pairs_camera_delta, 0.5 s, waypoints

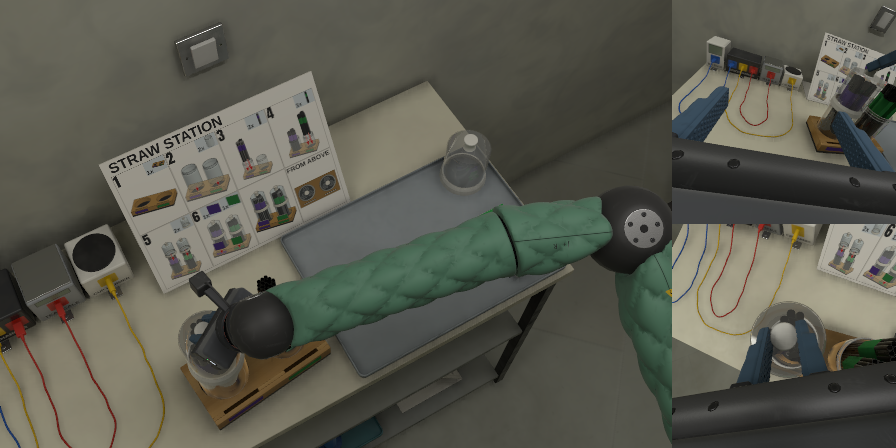R -204 164 1210, -52 15 84, 45 -80 41, 26. L -294 459 1079, -42 -73 54, 90 -43 12, 110. Base. Camera 1407, -2 -48 -88

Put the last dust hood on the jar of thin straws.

R: position x=+1 y=-1 z=-2 grip=+20 | L: position x=+0 y=+0 z=+0 rotation rx=+0.0 ry=-0.1 rz=+0.0 | base forward=+0 left=+0 turn_left=+0.0
